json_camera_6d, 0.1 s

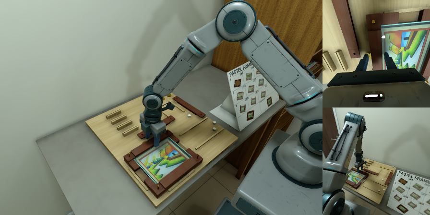R -38 136 884, -4 77 63, 66 50 -57, 47. Base. Camera 731, 4 -77 -63
{"arm": {"position": [-0.038, 0.136, 0.884], "rotation": [0.754, -0.391, 0.528, 0.656, 0.498, -0.567], "gripper": 0.047}, "base": [0.000, 0.000, 0.000]}

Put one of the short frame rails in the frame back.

{"arm": {"position": [-0.037, 0.123, 0.881], "rotation": [0.754, -0.389, 0.529, 0.655, 0.499, -0.567], "gripper": 0.047}, "base": [0.000, 0.000, 0.000]}
